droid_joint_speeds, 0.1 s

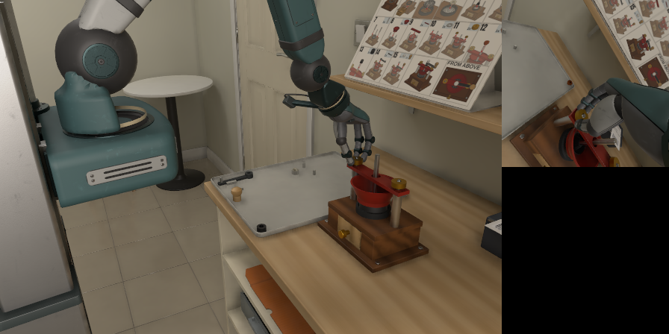R joints 4 34 127 -21 -14, 553 -30 171, 5 -15 -99, 99 12 3, 17, tips 12 30 124, 24 60 125, 7 65 126. Torso joints 736. Base. Camera -37 -667 525, 42 81 -40, 88 -48 -4

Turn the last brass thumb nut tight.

[0.05, 0.02, -0.02, 0.05, 0.67, 0.98, 0.000, 0.000, 0.000, 0.000, 0.000, 0.000, 0.000, 0.000, 0.000, 0.000, 0.000, 0.000, 0.00]
